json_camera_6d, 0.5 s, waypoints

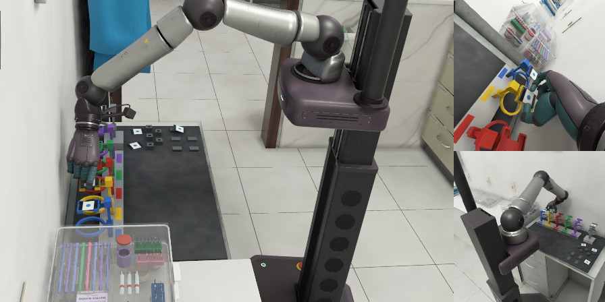R -350 84 1452, -19 86 47, 15 50 -86, 17, tips 17 24 107, 18 69 108, 7 45 64, -10 42 57, -21 41 52. Base. Camera 1812, 9 -84 -54
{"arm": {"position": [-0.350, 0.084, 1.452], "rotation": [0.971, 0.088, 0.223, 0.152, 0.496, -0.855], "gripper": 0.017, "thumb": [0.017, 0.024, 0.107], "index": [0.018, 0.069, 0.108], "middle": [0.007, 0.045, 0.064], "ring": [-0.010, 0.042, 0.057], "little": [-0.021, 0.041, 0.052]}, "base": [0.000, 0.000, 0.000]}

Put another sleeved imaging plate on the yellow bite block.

{"arm": {"position": [-0.350, 0.097, 1.461], "rotation": [0.972, 0.092, 0.218, 0.141, 0.513, -0.847], "gripper": 0.002, "thumb": [0.017, 0.027, 0.106], "index": [0.018, 0.066, 0.107], "middle": [0.007, 0.045, 0.064], "ring": [-0.010, 0.043, 0.057], "little": [-0.022, 0.041, 0.052]}, "base": [0.000, 0.000, 0.000]}
